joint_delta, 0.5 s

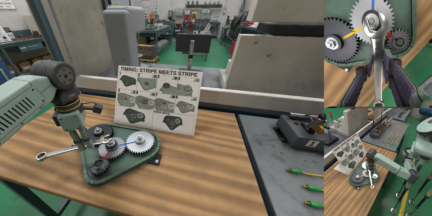R joints -108 106 72 105 69 103 54, 502 353 112, 0 -1 -100, -84 -55 1, 21. Torso joints 588. Base. Camera 242 20 485, 80 18 -57, 22 -98 0

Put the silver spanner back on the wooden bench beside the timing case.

R490492534498525470576480 T499 B500500500
